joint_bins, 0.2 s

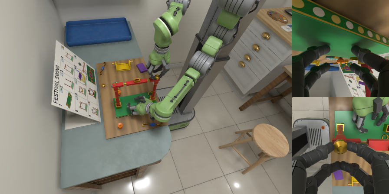R joints -56 8 82 15 49 -133 103, 354 213 259, 0 -1 -100, 100 4 0, 16, tips 19 -16 146, 18 17 147, -18 4 142, -18 -6 142. L joints 35 -17 51 46 81 -105 -158, 473 249 58, 38 -64 -67, 86 50 0, 35, tips 18 26 147, 18 -25 146, -18 -26 146, -18 26 146. Torso joints 810. Base. Camera 579 673 813, -21 -51 -84, -96 27 8

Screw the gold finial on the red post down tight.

127 126 129 130 129 126 157 3 128 128 128 128 128 128 128 128 128 128 128 128 128 127 129 128 128 127 129 69 128 128 128 128 128 128 128 128 128 128 128 128 127 128 128 128
